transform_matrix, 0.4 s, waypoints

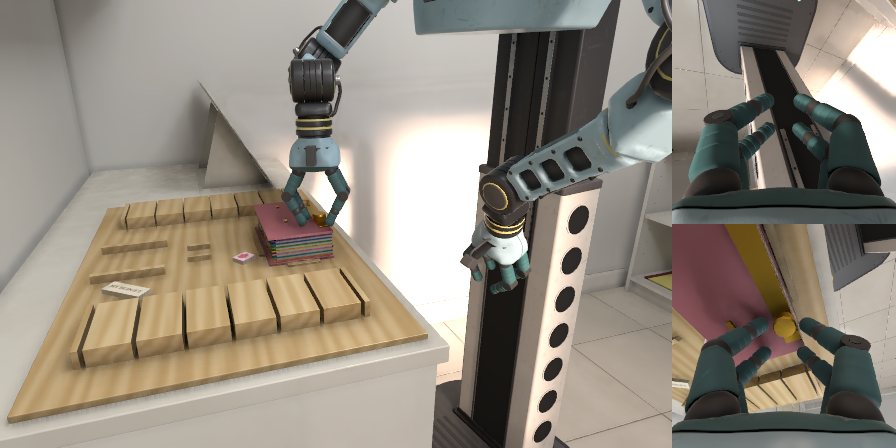R 349 -60 878, 3 7 -100, -84 54 2, 31, tips 19 -24 131, 19 24 131, -19 23 131, -19 -23 131. L 74 86 760, -31 -35 -88, 22 -93 29, 19, tips 19 18 131, 19 -18 131, -19 -18 131, -19 18 131. Base. Camera 666 633 1140, -43 -84 -34, -89 46 -2
right matrix: -0.543 -0.839 0.027 0.349 -0.836 0.544 0.074 -0.060 -0.077 0.018 -0.997 0.878; gripper: 0.031; thumb: 0.019 -0.024 0.131; index: 0.019 0.024 0.131; middle: -0.019 0.023 0.131; ring: -0.019 -0.023 0.131
left matrix: 0.924 0.222 -0.310 0.074 0.105 -0.930 -0.351 0.086 -0.366 0.292 -0.883 0.760; gripper: 0.019; thumb: 0.019 0.018 0.131; index: 0.019 -0.018 0.131; middle: -0.019 -0.018 0.131; ring: -0.019 0.018 0.131
base: 0.000 0.000 0.000

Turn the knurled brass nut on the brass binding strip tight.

right matrix: -0.004 -1.000 -0.018 0.339 -0.997 0.003 0.077 -0.056 -0.077 0.018 -0.997 0.879; thumb: 0.019 -0.023 0.131; index: 0.019 0.023 0.131; middle: -0.019 0.024 0.131; ring: -0.019 -0.024 0.131
left matrix: 0.924 0.222 -0.310 0.074 0.106 -0.931 -0.351 0.086 -0.366 0.291 -0.884 0.760; gripper: 0.020; index: 0.019 -0.018 0.130; middle: -0.019 -0.018 0.130; ring: -0.019 0.018 0.130
